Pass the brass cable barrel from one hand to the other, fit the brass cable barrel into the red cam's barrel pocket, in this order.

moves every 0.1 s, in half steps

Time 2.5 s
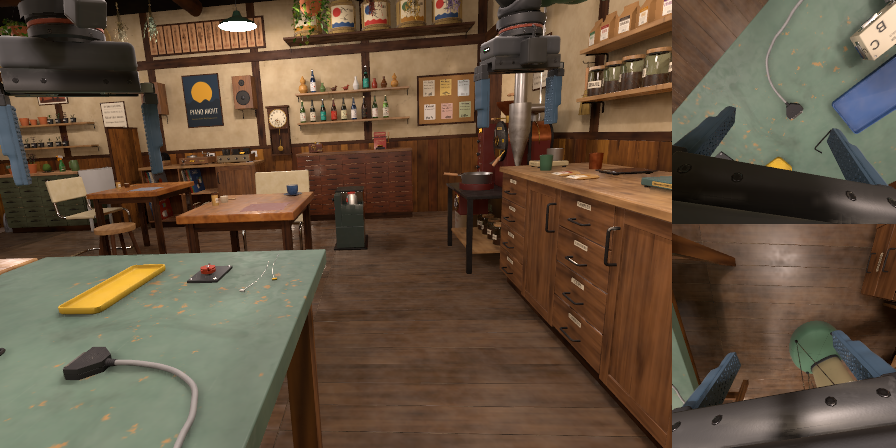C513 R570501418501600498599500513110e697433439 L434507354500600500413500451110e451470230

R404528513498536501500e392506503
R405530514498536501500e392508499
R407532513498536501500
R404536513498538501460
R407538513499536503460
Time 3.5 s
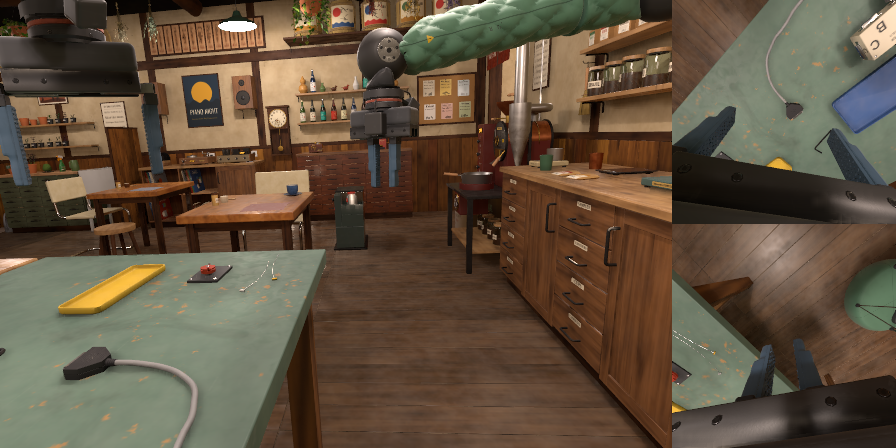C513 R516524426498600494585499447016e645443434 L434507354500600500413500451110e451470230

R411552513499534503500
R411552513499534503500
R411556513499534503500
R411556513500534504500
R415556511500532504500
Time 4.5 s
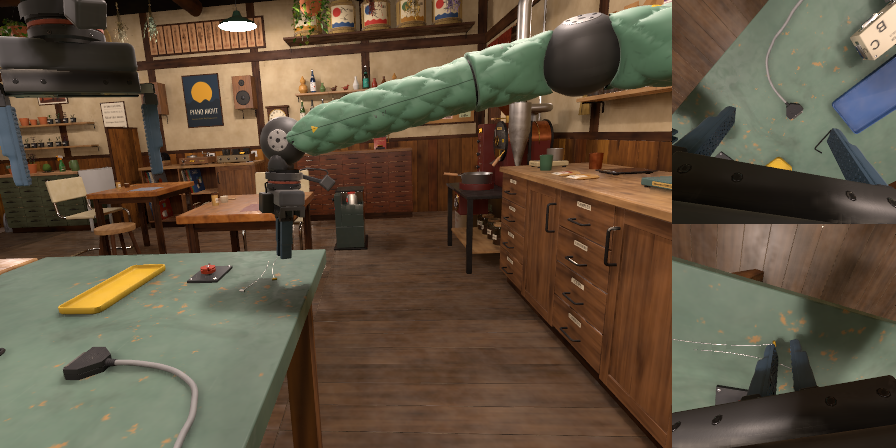C513 R467557434492600495538499407016e597473411 L434507354500600500413500451110e451470230

R449536508502520503500
R472520504501512502500
R490508503501506502500 L504494500
hold
hold
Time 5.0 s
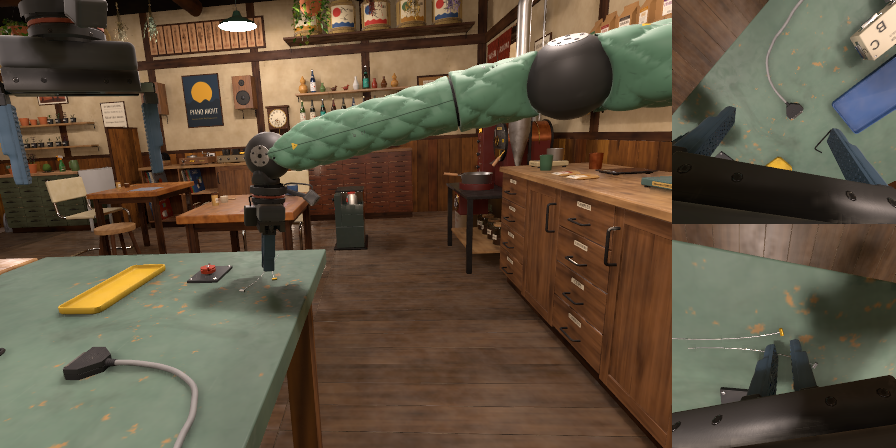C513 R461562435490599496530499405016e587482401 L434507354500600500413500451110e451470230

hold
hold
R505500497
R505502497
R505504497
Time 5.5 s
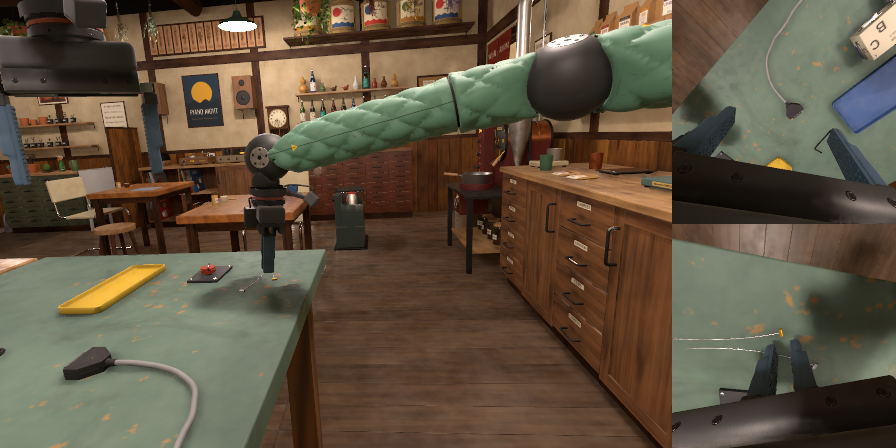C513 R460562435490599496530500405016e587483401 L434507354500600500413500451110e451470230

R506504499501502502500 L503496498
R506506499
R505506497
R504506495
R505506497
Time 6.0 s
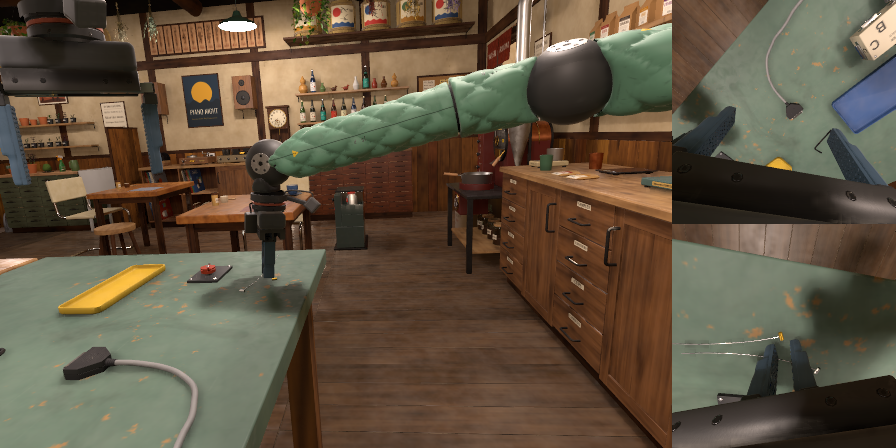C513 R460565435490599497529500404016e587484401 L434507354500600500413500451110e451470230

R505506497
R506506499
R508506498
R508504498
R505504497
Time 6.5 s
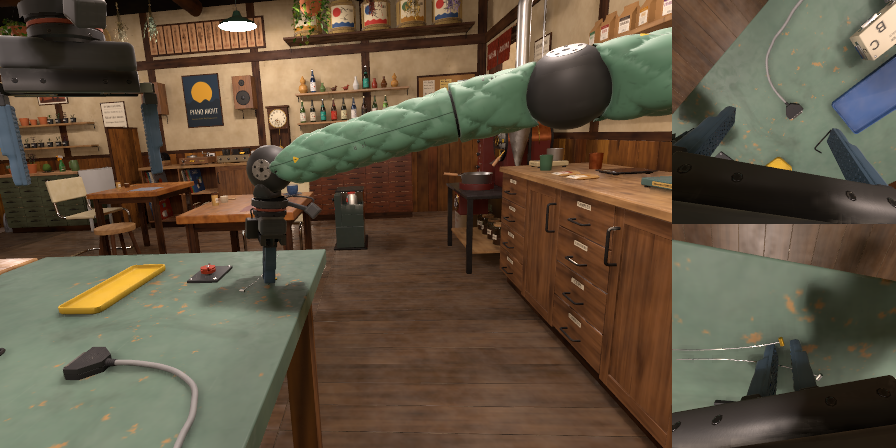C513 R460568435490599497529500404016e587486400 L434507354500600500413500451110e451470230

R505502497
R508492498
hold
R506494499
hold
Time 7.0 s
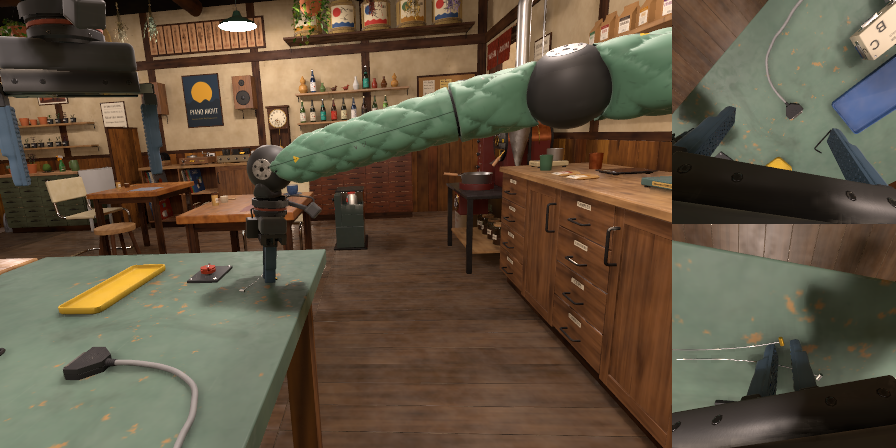C513 R461567435490599497529500404016e587485401 L434507354500600500413500451110e451470230

hold
hold
R503496498500500500484
hold
hold
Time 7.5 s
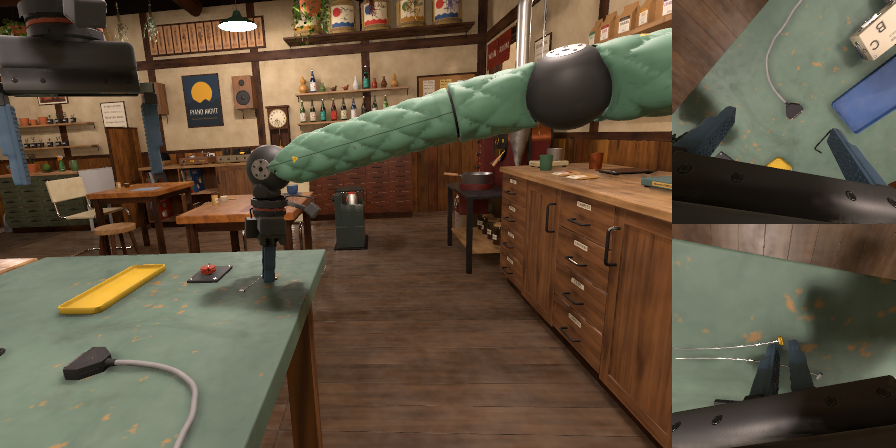C513 R460567435490599497529500404004e586486400 L434507354500600500413500451110e451470230

hold
hold
hold
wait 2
R505484497
R505470497
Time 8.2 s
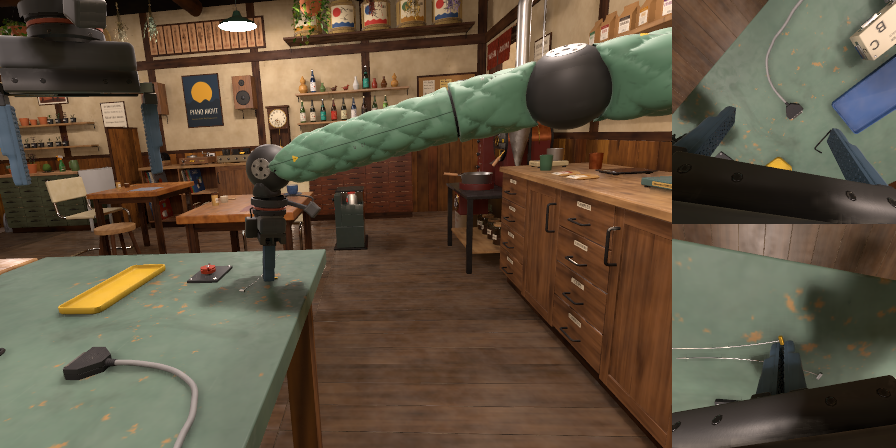C513 R460566435490599497529500404003e586485400 L434507354500600500413500451110e451470230

R505446497503500501500 L503496498
R507430496503498501500 L504496500500500500460
R508426498508488502500 L508496509503506498460
R510440497514478501500 L510496517504510495460
R509458495519474501500 L510498522503512494460
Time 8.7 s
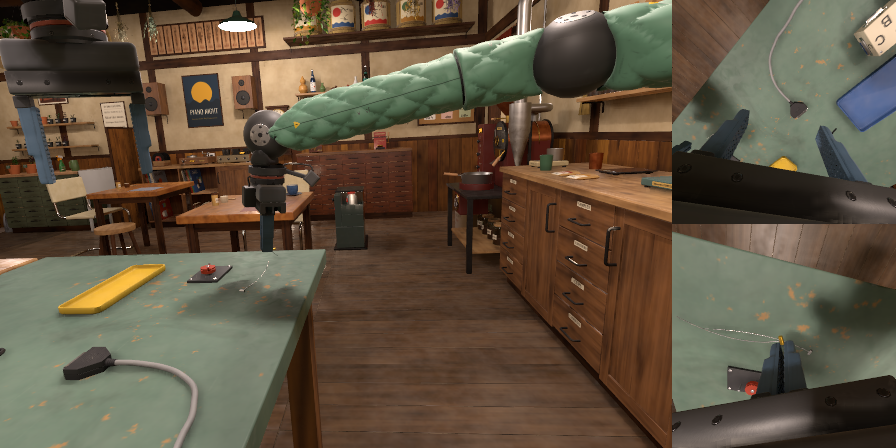C513 R461550434489599504540508409003e591471405 L435507357503600502411503455060e451470232

R509476495520472503500 L509498525505512493460
R509484495521470504500 L513498532507516492464
R509486495521470504500 L515498540509520491500
R509486492522470502500 L518500545511524487500
R510486494522470502500 L519500547511526487500
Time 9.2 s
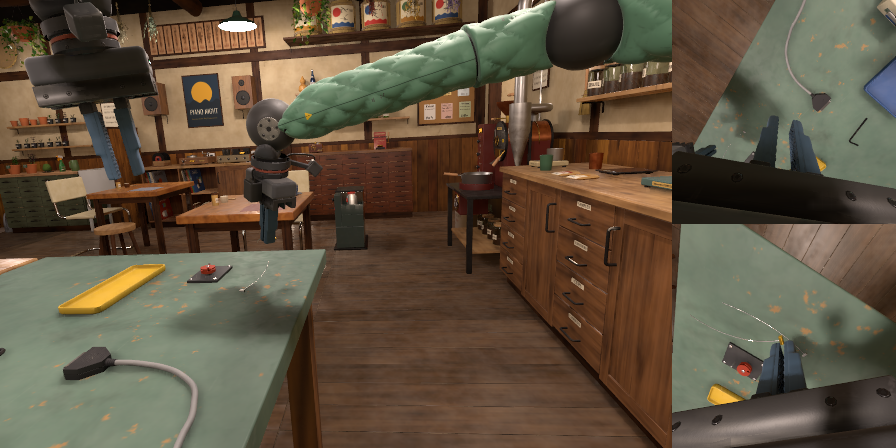C513 R462547433484597518561524425003e595463408 L437508366512599507406514470015e450471238

R508486493523470503500 L520500548511526487500
R508486493523470503500 L520500548511526487500
R508486493520470503500 L520498548513526486500e496502555
R509484495522470502500 L520498548513526486500
R508486493523470503500 L519498547511526487500
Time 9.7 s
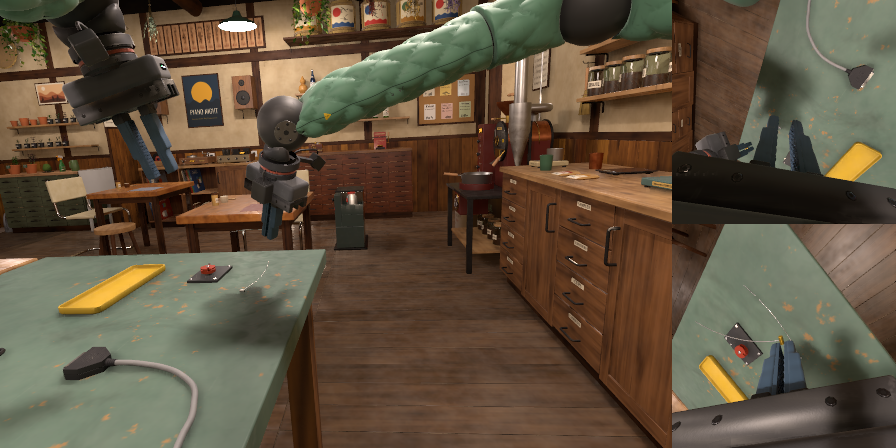C513 R464544432474591532578539452003e600454410 L442509379528595512404528497015e449471248

R506484490523468503500 L519500547511526487500
R507486492520470503500 L520500548511526487500
R508486493521470504500 L520498548511526487500
R508486493523470503500 L519498547511526487500
R507486492522470502500e497494495 L519498547511526487500
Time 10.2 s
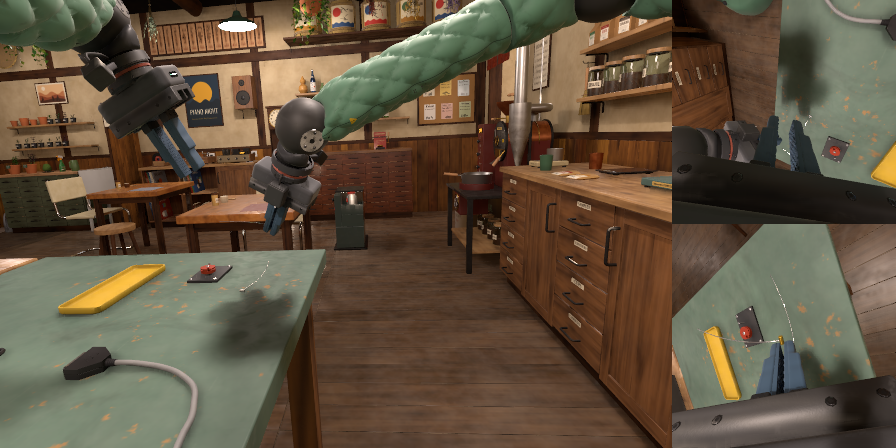C513 R465541430461583541587548486003e605446412 L446509393543589512411539524015e449474262

R505484488520470503500e497494495 L519498547513526486500
R508484489521468504500e499494498 L519498547513526486500
R508484489523470503500e500498500 L520498544511526487500
R509486491522470502500e508518514 L520496544511526487500
R507486492520470503500e515536526 L518498545511526487500
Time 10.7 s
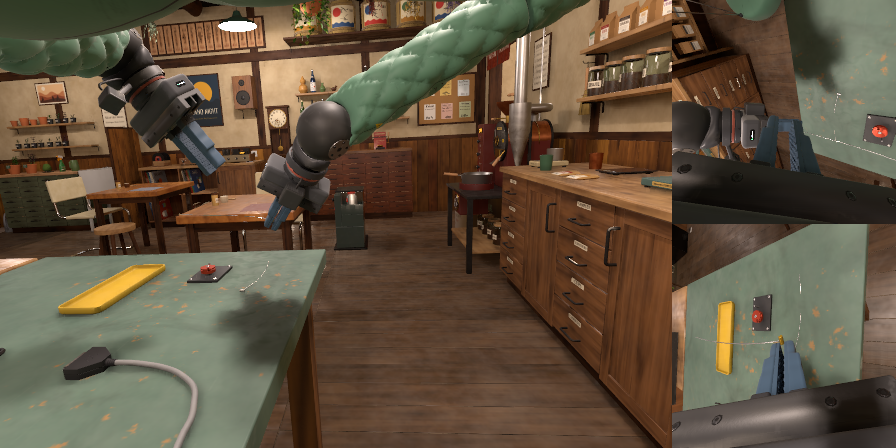C513 R465538428447573543585549521003e609439413 L451509406557581509427546550015e451477278

R507486492521470504500 L519500547510526485500
R506486490521470504500 L518498545509526488500
R506486485523470503500 L519498542511526487500e526514591
R507486487523470503500 L519498542511526487500
R508484489520470503500 L518498540511524487500
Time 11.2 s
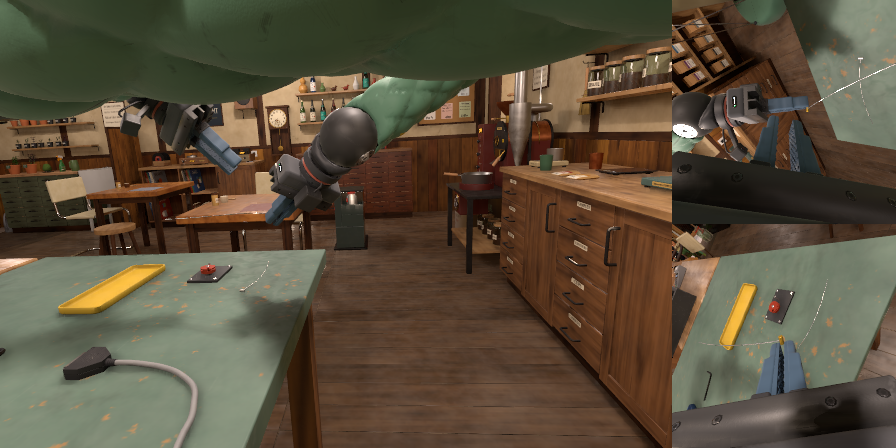C513 R466535425433562540572543554003e615439417 L455510418569572500448549570015e456480297

R508486489520470503500e507510508 L523504540509524488500
R508488489520470503500 L524510535510522490500
R508488489520474503500e511530519 L530520525509520491500
R508488489517476502500e515542526 L535530513505514493500
R506490490513480502500 L537534500503508496500
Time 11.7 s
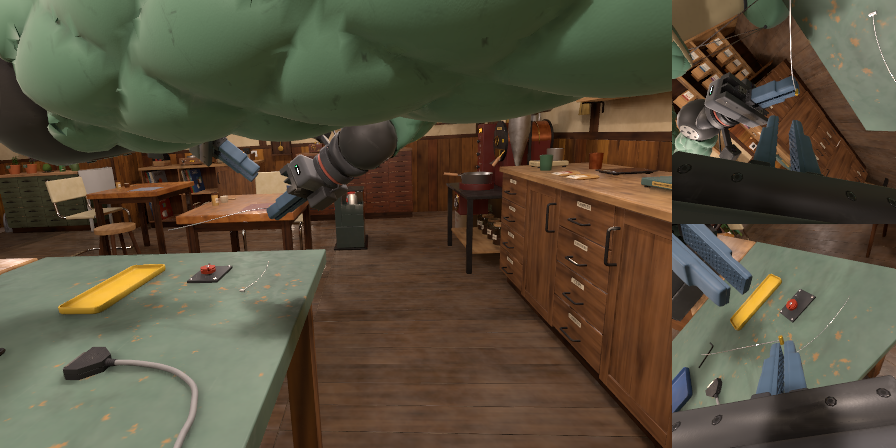C513 R467532422422555531554532578003e621441422 L462515427576565491469547582015e462486310

R505492493511484503500e508540518 L532534491
R504490491511484503500e506546519 L524524489
R505492493510486501500e503538514 L517514493
R505494497505492502500e495520503
L506500499
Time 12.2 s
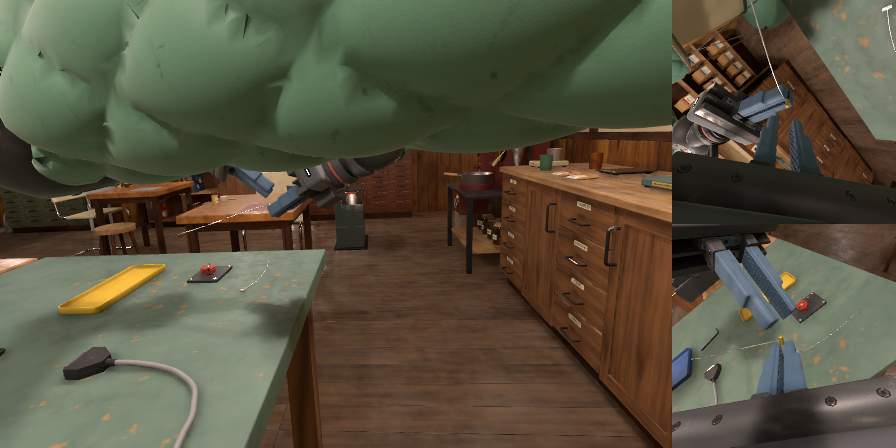C513 R468531421418551526543525587003e626446427 L467522425576565491470547583015e461489307

L503496498
hold
hold
hold
R506496499 L505494497
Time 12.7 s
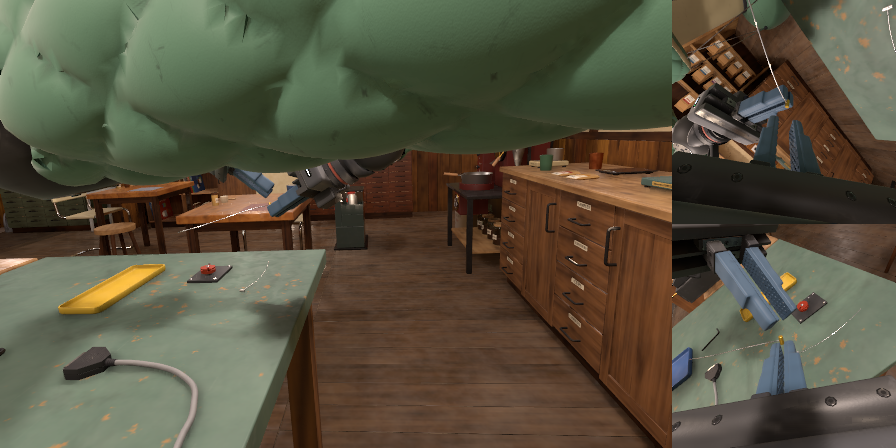C513 R468531421418551526542525587003e626446427 L467522425576565491470547583015e461490307

R506494499
R505494497 L505494497
hold
hold
hold
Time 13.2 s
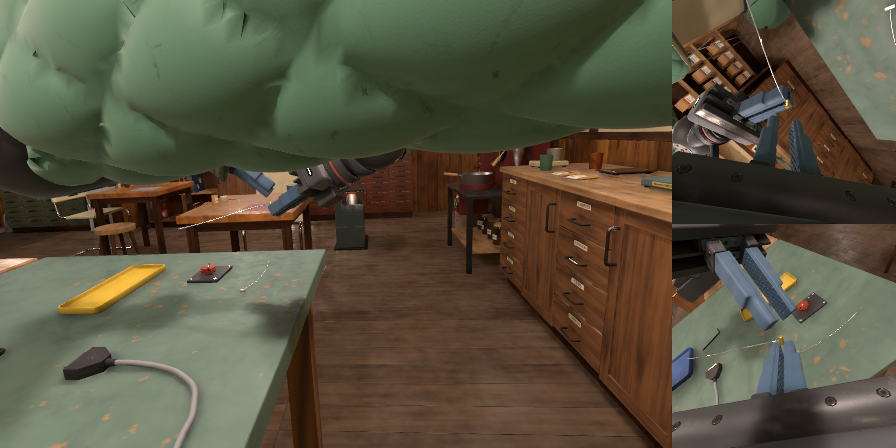C513 R468530420418551526543525587003e627446427 L467522425576565491470547583015e460489307

hold
L504496500
hold
hold
hold
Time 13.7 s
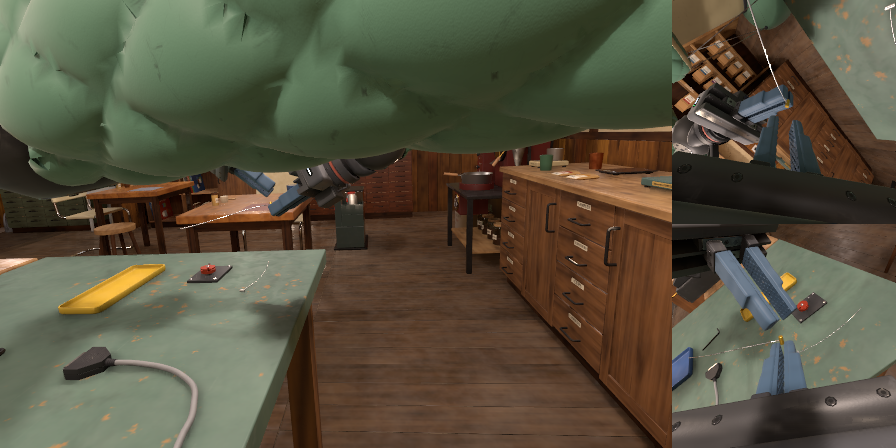C513 R468530420418551526543525587003e627446427 L468522425576565491470547583015e460489307

L503496498500500500497
L503498498502502499500
L504500495502504499500
L504502495501506497500
L507502496503508496500
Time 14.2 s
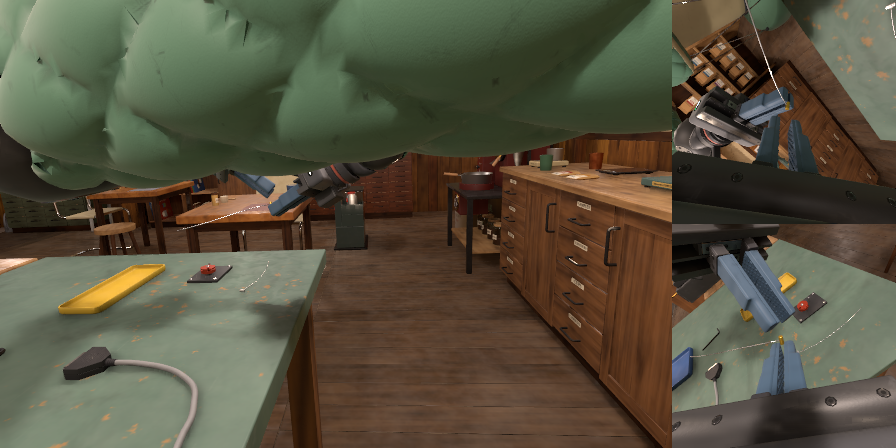C513 R468530420418551526543525587003e627446427 L468522425576564489473547584012e461490307

L507504496503510496500
L508506493501508497500e515504531
L508508493e512506525
L505506493500502500500
L506506494
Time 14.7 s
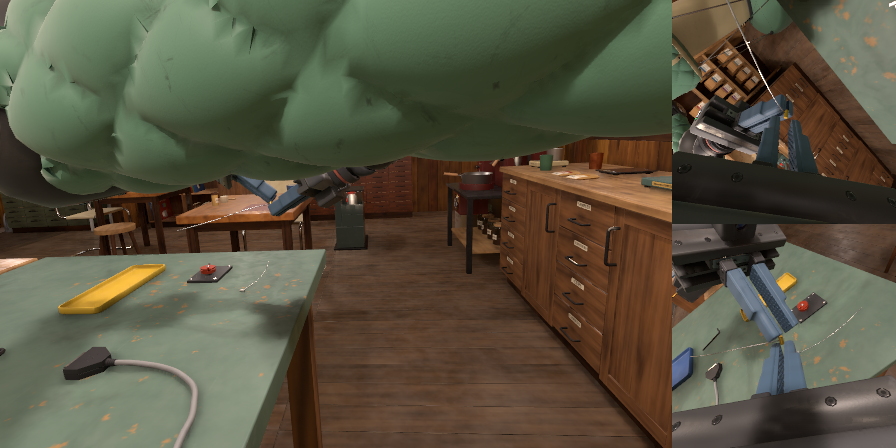C513 R468530420418551526543525587003e627446427 L469525423577562485479547586012e461491308

L505500497
hold
L503496498500500500488
hold
hold
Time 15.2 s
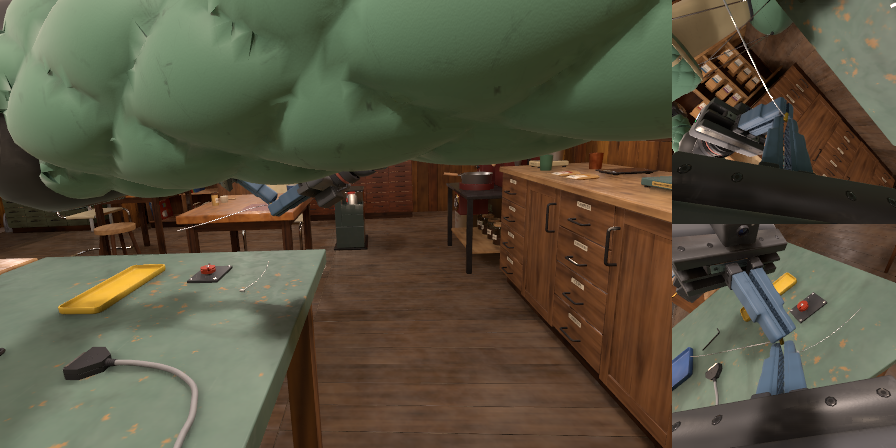C513 R468530421418551526543525587003e627446427 L469526423577562485479547586003e461492308

hold
hold
hold
R503496498500500500516
hold
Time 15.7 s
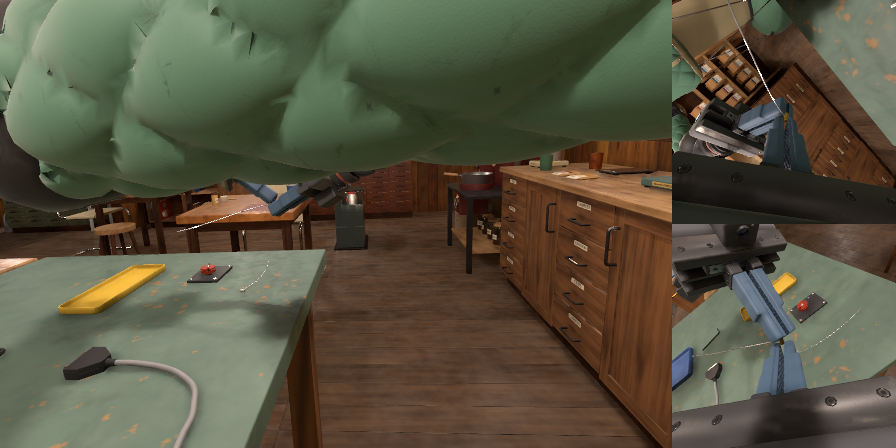C513 R468530420418551526543525587003e627446427 L469526423577562485479547586003e461492308

hold
hold
R503496501
hold
R503498498
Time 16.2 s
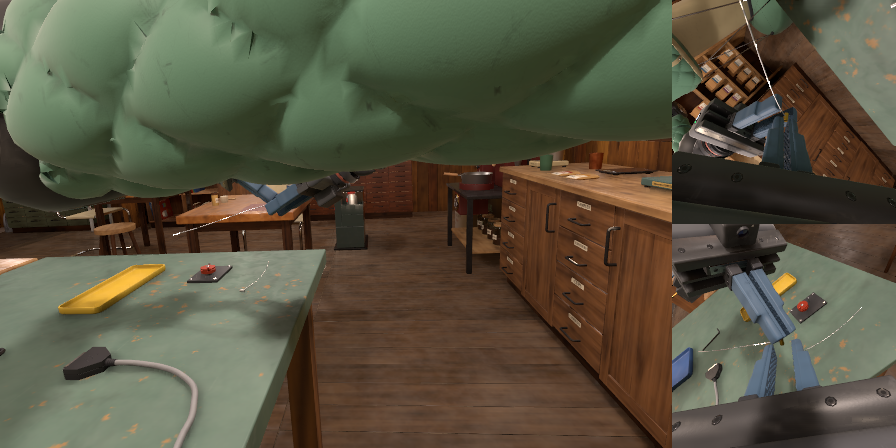C513 R468530421418551526543525587019e627446427 L469526423577562485479547586004e461492308

R507498496
R510498494 L501498502501498502500
R515500494 L494500506503494505500
R521504493 L486502508504490507500
R526504492 L479506512505486509500
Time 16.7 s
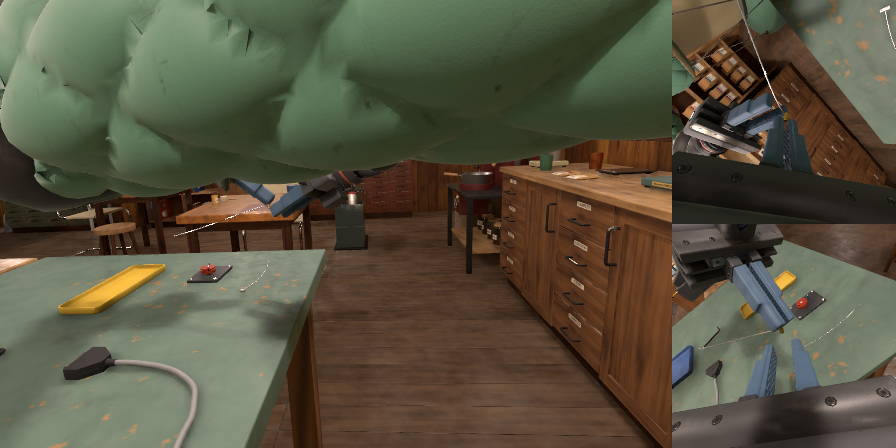C513 R471531419418551526543525587019e629447429 L467526424576564489474545586004e461491307

R532504496499502498500e505508504 L471510518506480510500
R537506504496506497500e507506505 L463514523508474514500
R540506514495508498500e513502507 L456514524512470516500
R546506520494510497500e516500507 L453514526513468518500
R545502523494510497500e516500507 L456514527510470517500
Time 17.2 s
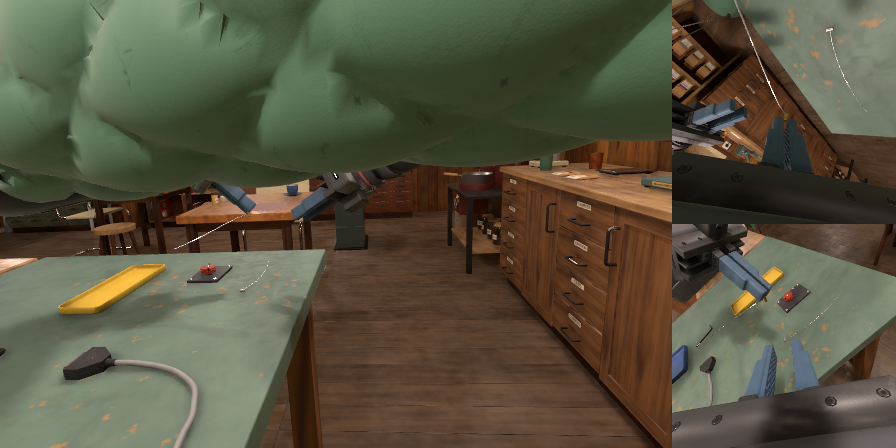C513 R481533422420553528548527583019e635446431 L456531431567573512449533580004e459491302

R544504526494510497500 L456516527510470517500
R545504527493512495500 L453516526510470517500
R547506526493512495500e515498506 L453516526510470517500e503502505
R548504528493512495500e515498506 L451514527510468517500
R546504529493512495500e515498506 L450512526510468517500
